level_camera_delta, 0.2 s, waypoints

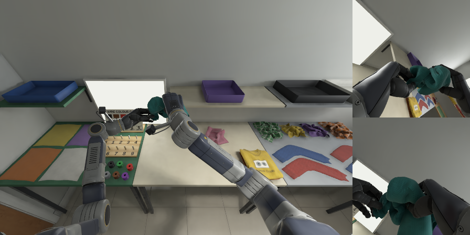R -46 333 484, -20 64 74, -16 -77 62, 9, tips 18 41 122, 20 65 126, 4 65 125, -13 59 122, -28 60 109. L -113 387 469, 99 0 -10, -10 0 -99, 0, tips 17 -46 121, 22 -61 126, 4 -59 124, -12 -55 122, -28 -57 109. Base. Head 0 40. Camera 1607, 0 64 76, 100 0 0

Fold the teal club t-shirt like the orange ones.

R500481499500500500491t502529485i500477491m501489495r500498499l500501500 L500481499t501482491i498517494m500505498r500499500l500500500 B500500500
